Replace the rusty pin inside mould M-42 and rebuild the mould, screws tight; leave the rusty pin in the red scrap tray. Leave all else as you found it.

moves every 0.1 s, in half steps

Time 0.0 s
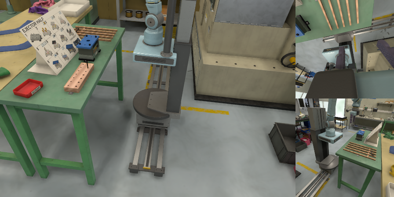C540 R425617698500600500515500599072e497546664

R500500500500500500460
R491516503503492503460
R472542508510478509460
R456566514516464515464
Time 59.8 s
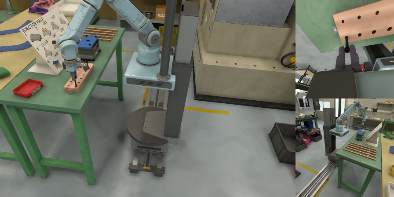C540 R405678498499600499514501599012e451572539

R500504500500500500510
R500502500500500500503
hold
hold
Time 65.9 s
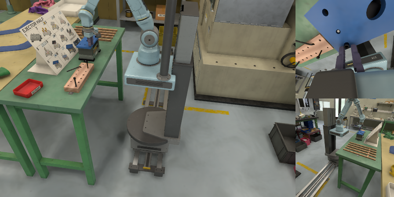C540 R411669586499600500542501591015e463554582

R475500494
R461500511
R467500521
R495500517
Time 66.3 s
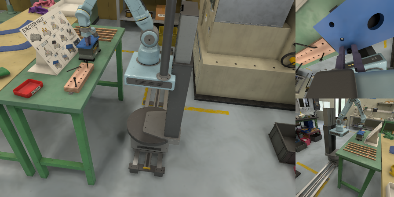C540 R406669588500600500542500591015e460556583

R524500503
R537500488
R531500480
R506500481
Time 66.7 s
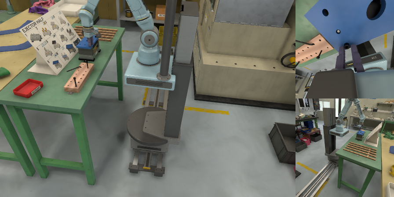C540 R411669586499600500542501591015e463554582

R474500496
R459500513
R465500521
R495500517
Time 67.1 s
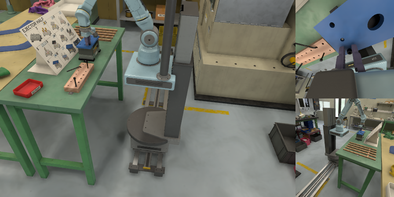C540 R406669588500600500542500591015e460556583

R526500504
R539500489
R531500480
R503500482
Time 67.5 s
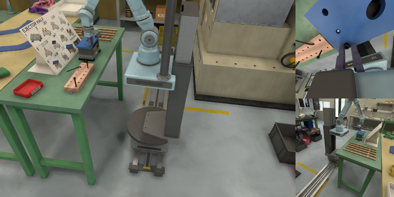C540 R411669586499600500542501591015e463554582

R475502494
R461500513
R467500521
R495502517
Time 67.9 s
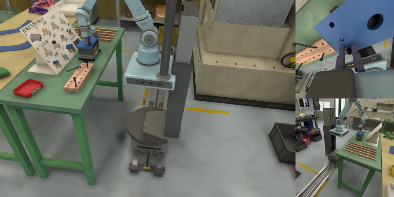C540 R406669588500600500542500591015e460556583

R526500504
R539500487
R533500481
R503500482
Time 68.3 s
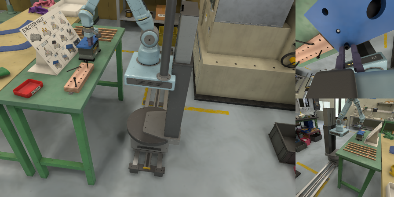C540 R411669586499600500542501591015e463554582

R472500496
R461500511
R473500519
R499500516
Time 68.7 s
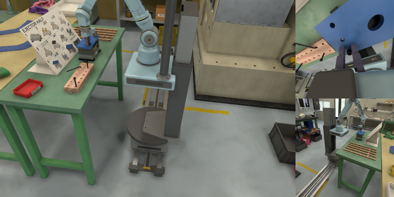C540 R406669588500600500542500591015e460556583

R526500504
R538500486
R529500481
R503500482
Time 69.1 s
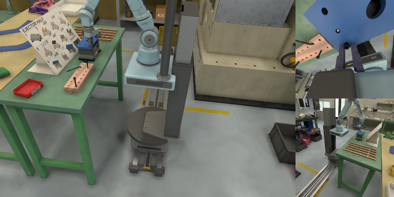C540 R411669586499600500542501591015e463554582

R486502498
R483500514
R485500514
hold
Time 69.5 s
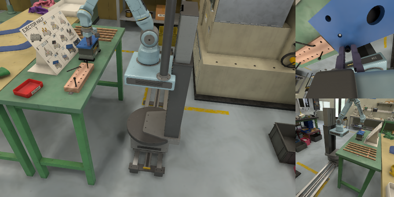C540 R409669587500600500542500591015e461555582

hold
R500500500500500500492
hold
hold
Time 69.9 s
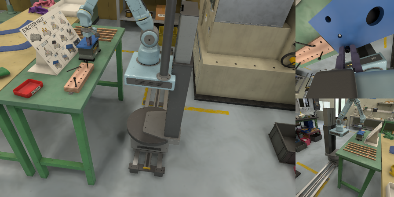C540 R409669587500600500542500591013e461555582

hold
R500500500500496500500
R501498498500484500500
R501498498500470500500
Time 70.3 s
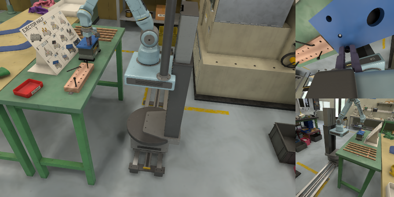C540 R409669587500600500537500593012e461555583

R502496499500462500500
R502496499500464500500
R501498498500478500500
R500500500
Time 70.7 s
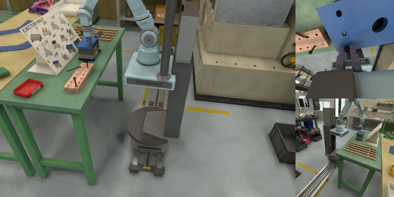C540 R409668587500600500514500599012e462555584

hold
hold
R500474500
R500446500
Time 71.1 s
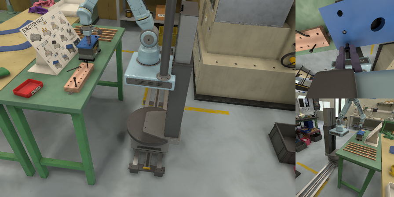C540 R409664587500600500514500599012e464554584

R502426501
R499416496
R499420477
R497434453
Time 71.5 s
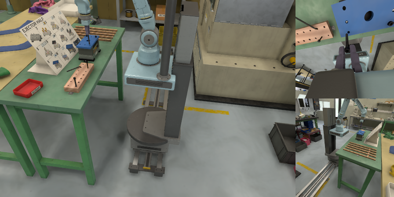C540 R409647583500600500514500599012e475549583

R498464424
R496492407
R495504398
R497506397
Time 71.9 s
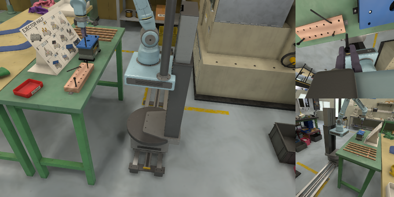C540 R408645563500600500514500599012e476549578

R497504397
R497504397
R497504399
R497504397
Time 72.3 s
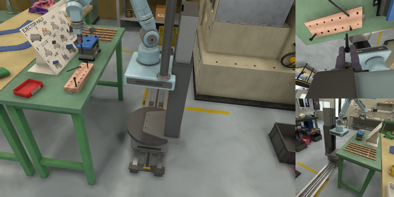C540 R408646541500600500514500599012e472551570

R495504398
R497506399
R498516403
R496530409
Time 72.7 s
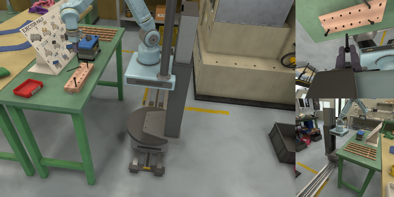C540 R407648519500600500514500599012e465555561

R495558432
R497580460
R500578485
R501560498
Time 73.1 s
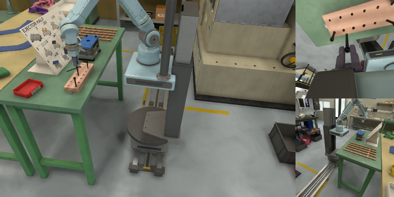C540 R407664511500600500514500599012e457562553

R499530502
R500510500
R500500500
hold
hold
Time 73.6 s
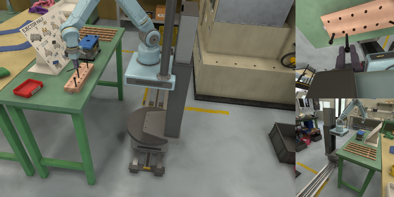C540 R407667511500600500514500599012e455563552

R501504498
R500508494
R498510491
R498508493498500501500
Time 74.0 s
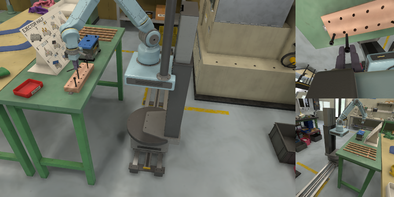C540 R406668510500600500514500599012e454564551

R500508494
R500508494
R498510491
R499510496498500499500
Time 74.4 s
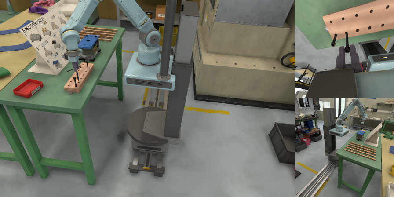C540 R406670508500600499514501599012e453565550

R500510500
R499510502
R500512500
R500512500
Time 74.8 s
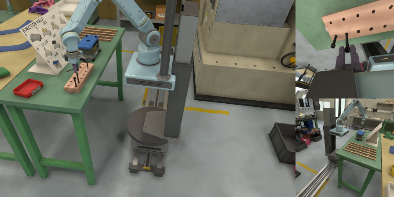C540 R406672508500600498514502599012e452566549

R500512500
R500510500
R500510500
R500510500
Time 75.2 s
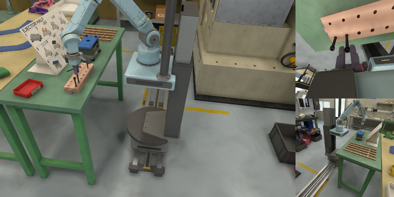C540 R406675508500600498514502599012e451567549

R500512500
R500512500
R500512500
R500510500
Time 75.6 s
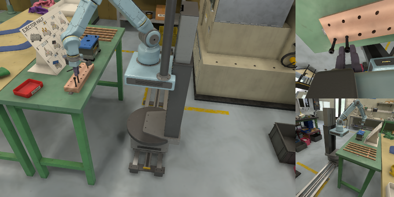C540 R406677508500600498514502599012e450568548

R500510500
R500506500
R500500500
hold
hold
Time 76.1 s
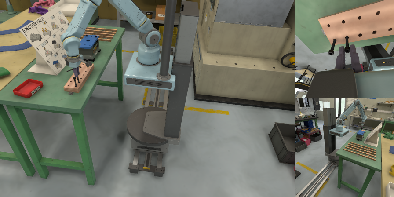C540 R406678508500600498514502599012e450569547

hold
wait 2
R501500498500500500510
R499500498500500500503
R499500498
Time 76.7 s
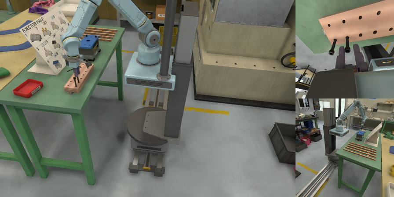C540 R406678508500600498514502599016e450569547

hold
hold
hold
hold
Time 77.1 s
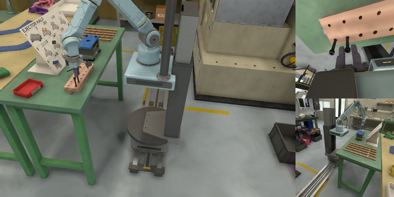C540 R406678508500600498514502599015e450569547

R500468500
R501438504
R502428528500502500500
R503440553500504500500
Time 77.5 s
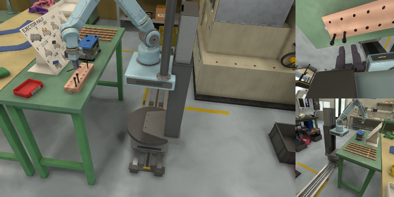C540 R406666512500600498515502599015e454564551

R506462579500506500500
R507488594500508500500
R506500600501508498500
R505500602502508499500
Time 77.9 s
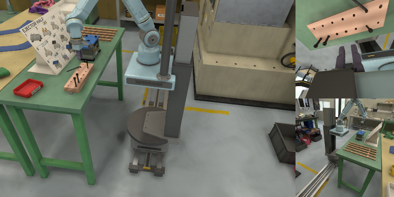C540 R408663532500600498521502598015e460557562

R507498602502506501500
R506498600500506500500
R506498604500508500500
R506500604502508501500
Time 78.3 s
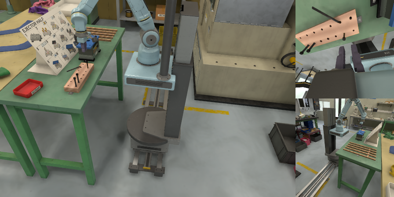C540 R409662555499600498526502597015e464554572

R505500602502508501500
R504498599500508500500
R508498600501508498500
R507498602502508499500
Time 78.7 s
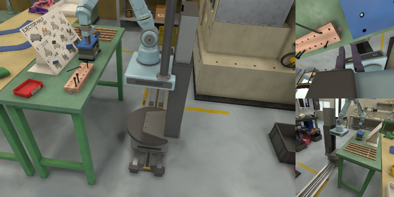C540 R410662577500600499532501595015e467552581

R506500600502508501500
R506500600500508500500
R507498602500508500500
R505498602502508501500
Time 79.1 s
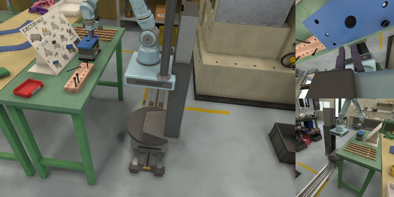C540 R412662599499600499537501593015e468552588

R506498600502508501500
R507500596500506500500
R505512575500506500500
R502524549
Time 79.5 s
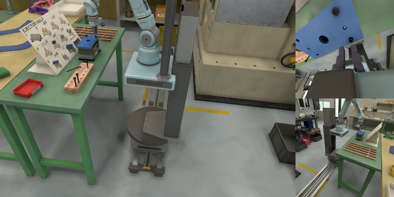C540 R413664618499600499542501591015e467553596

R500518521
R500506506
hold
hold
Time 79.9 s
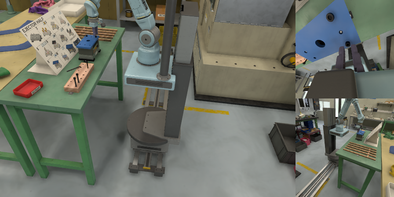C540 R413665619499600499542501591015e466554598

R505512497501502498500
R510520495
R509520490
R505512489
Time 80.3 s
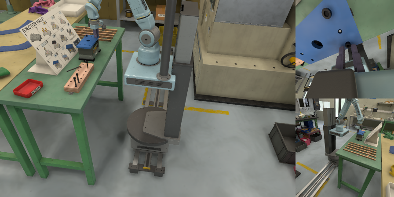C540 R415668618500600500543500590016e464555598

R484506499
R465504513
R471504521
R494502519
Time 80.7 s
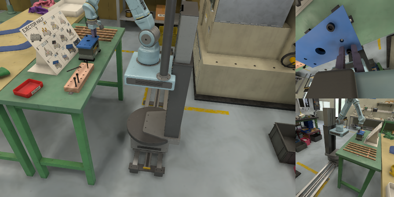C540 R410669621501600500543500590015e461557599

R524500505
R539498489
R533500481
R507500483502500499500
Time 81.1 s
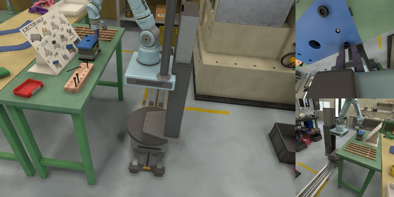C540 R416669618500600500543500590015e464555598

R474500496
R461500513
R470500522
R497500518
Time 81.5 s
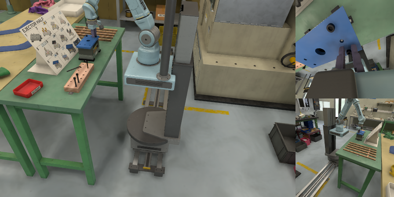C540 R410669621501600501542499591015e461557599

R526498504
R539500489
R535500481
R507500483
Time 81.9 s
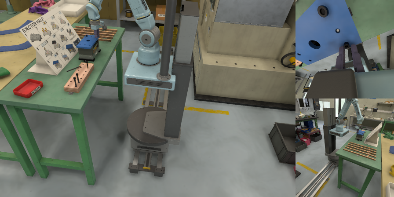C540 R416669618500600500543500590015e464555598

R474500496
R461500513
R471500521
R497500518
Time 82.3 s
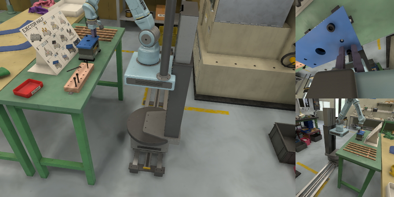C540 R410669621500600501542499591015e461557599

R526500504
R539500489
R533500481
R507500483
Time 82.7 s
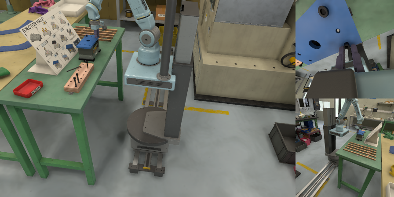C540 R415669618500600500543500590015e464555598

R476500497
R461500513
R468500522
R497500518
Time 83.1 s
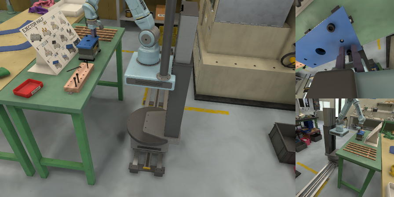C540 R410669621501600501542499591015e461557599

R526500504
R539500489
R533500481
R507500483
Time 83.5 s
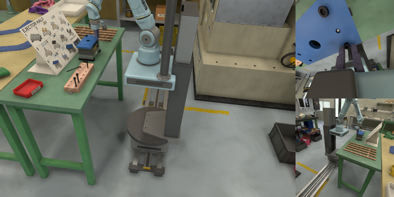C540 R415669618500600500543500590015e464555598

R476502497
R461500513
R468500522
R499500518
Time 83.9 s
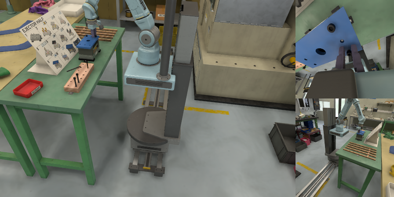C540 R410669621500600501542499591015e461557599

R528500504
R539502487
R530500484
R503500484
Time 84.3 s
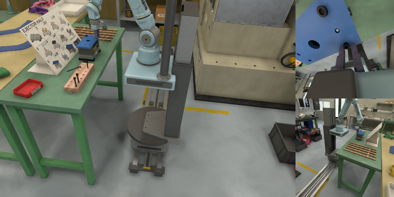C540 R416669619500600500543500590015e464555598

R472500496
R461500511
R475500520
R499500516
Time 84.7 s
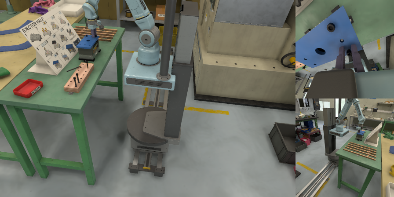C540 R411669621500600501542499591015e461557599

R526500504
R539500489
R530500484
R505500485
